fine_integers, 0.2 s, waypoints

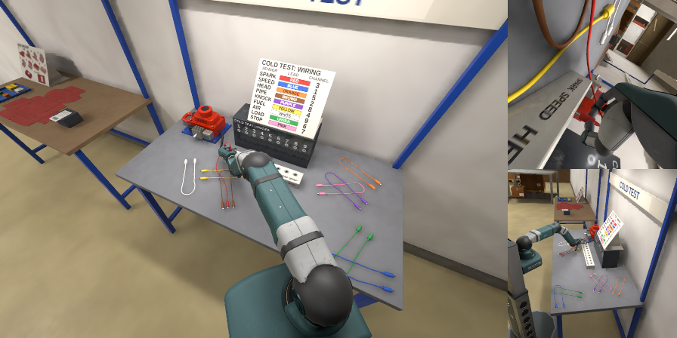R 866 65 76, 83 -50 -26, 52 85 4, 2, tips 18 33 107, 20 56 109, 6 45 63. Base. Head -15 49. Camera 15 153 856, 64 -17 -75, -26 -97 0
86568,6465,7624,5303,17716,-3506,221,1827,3321,10687,2006,5577,10880,617,4507,6267,0,0,0,-2591,8538

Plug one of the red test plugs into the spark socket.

86571,6471,7214,5323,17701,-3523,0,1834,4018,10267,2070,4579,10315,619,4505,6277,-1,0,-6,-2598,8549
